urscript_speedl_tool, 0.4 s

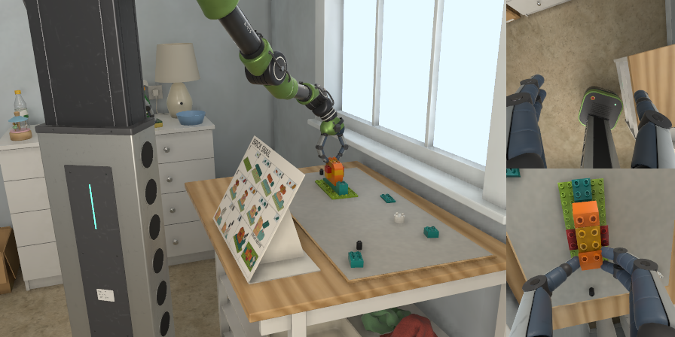R 269 521 1732, -4 98 -18, -98 -8 -18, 26, tips 0 -21 144, 12 21 146, -12 22 146. L -449 353 1764, -5 98 20, 100 6 -6, 126, tips 0 75 145, 12 -74 147, -12 -74 147. Base. Camera 634, -1 30 95, 100 4 0

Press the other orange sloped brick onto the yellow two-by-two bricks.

speedl(in_tool([-0.001, 0.003, 0.016, 0.00, 0.00, 0.00]), a=5) # right
rq_move(234) # right
set_thumb([0.000, 0.000, 0.000]) # right
set_index([0.000, 0.000, 0.000]) # right
set_middle([0.000, 0.000, 0.000]) # right
speedl(in_tool([0.000, 0.000, 0.000, 0.00, 0.00, 0.00]), a=5) # left
rq_move(0) # left
set_thumb([0.000, 0.000, 0.000]) # left
set_index([0.000, 0.000, 0.000]) # left
set_middle([0.000, 0.000, 0.000]) # left
set_base([0.000, 0.000, 0.000])
